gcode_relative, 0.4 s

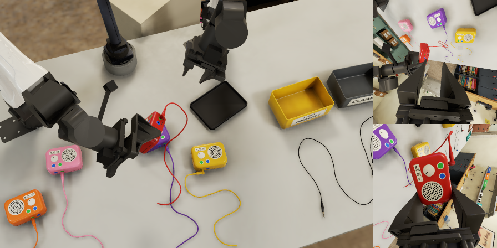R 363 -73 198, 46 66 -59, 15 59 79, 65. L 305 74 276, 17 -54 -83, 65 69 -32, 38. Camera 746 -201 1041, -40 23 -89, 49 87 1

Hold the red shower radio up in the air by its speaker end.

T1 G91 G1 X1.5 Y27.8 Z2.1 A-0.1 B-6.6 C7.5 S54.6
T2 G91 G1 X5.6 Y-13.6 Z-9.2 A0.1 B-0.1 C-0.5 S38.0
